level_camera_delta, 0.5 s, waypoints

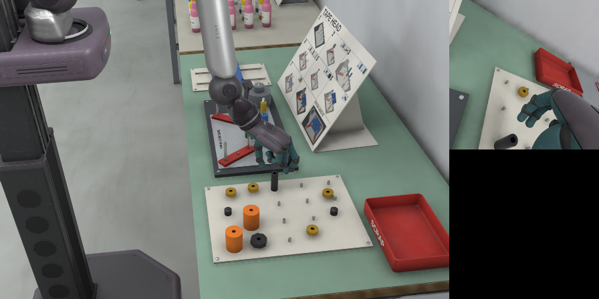R 96 769 1023, 0 100 0, 97 0 -26, 44, tips 15 17 124, 24 77 125, 7 77 125, -10 41 66, -22 39 60. Base. Camera 845, -2 57 82, 100 3 0

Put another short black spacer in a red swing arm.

R499537502500500500468t500518500i500485500m500482500r500500500l501500500 B500500500
